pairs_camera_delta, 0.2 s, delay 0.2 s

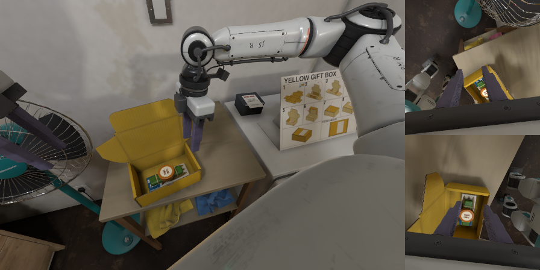R -36 19 465, -10 74 67, 45 63 -63, 51. L -341 43 336, 8 62 78, -5 -78 62, 43. Base. Head -33 46. Camera 1367, 0 -70 -72

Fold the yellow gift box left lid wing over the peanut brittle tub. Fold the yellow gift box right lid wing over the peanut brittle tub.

R: position x=+25 y=-90 z=+26 rotation rx=-2.4 ry=-4.0 rz=+3.8 grip=+1 | L: position x=+19 y=-9 z=+71 rotation rx=-2.6 ry=-8.3 rz=-24.5 grip=+7 | head pan=-0.1 tilt=+0.0
